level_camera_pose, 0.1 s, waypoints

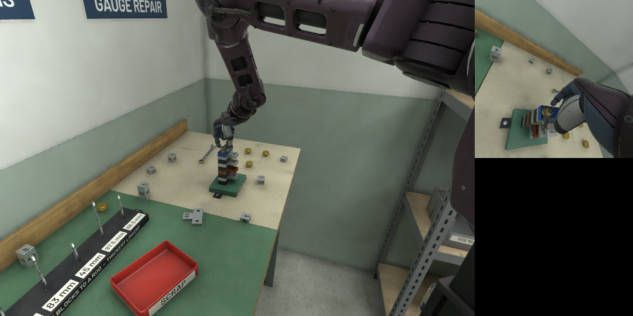R -34 345 718, 1 100 0, -66 1 75, 15, tips 13 20 104, 12 59 105, 6 37 63, -8 34 55, -18 33 50. Base. Camera 1344, 1 47 88, 100 -2 0
R491586430501600500434501575015t500500500i500500500m500500500r500500500l500500500 B500500500

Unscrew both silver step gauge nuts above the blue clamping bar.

R491586430500600500433501575009t500504500i500495500m500499499l501500499
